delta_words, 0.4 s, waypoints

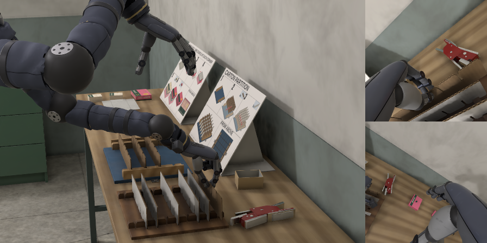R -45 326 1385, 0 100 0, 100 0 7, 96, tips 15 -12 123, 21 106 124, 4 106 125, -13 107 122, -28 104 102. L 71 714 1610, 16 99 4, -96 17 -23, 0, tips 15 -39 125, 24 -54 126, 6 -54 126, -10 -40 65, -21 -39 59. Base. Camera 789, 0 31 95, 100 1 0

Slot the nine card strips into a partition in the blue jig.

R right 0 L left 6 up 64 away 22 open 1t502481493i498510496m500508495r500500495l501500497 B500500500
